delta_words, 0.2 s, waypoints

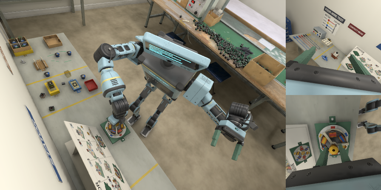R 43 881 396, 0 100 -1, 67 1 74, 34. L 503 580 184, -43 32 -84, -90 -22 38, 110. Base. Camera 968, 19 79 58, 97 -23 0

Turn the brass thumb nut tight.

R ccw 4 open 9 L right 0 B500500500
